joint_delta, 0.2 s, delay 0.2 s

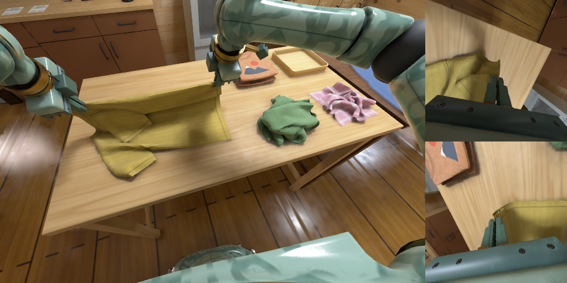R joints 109 31 -88 98 101 -96 0, 624 -112 115, 41 7 -91, -90 -10 -42, 4. L joints 105 58 -82 114 102 -103 5, 580 279 118, 43 5 -90, 90 11 43, 4. Torso joints 192. Base. Head -11 56. Camera 205 -13 412, 55 -11 -83, -19 -98 0

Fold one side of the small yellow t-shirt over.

R451447505370469538410498 L452449501382466548417497
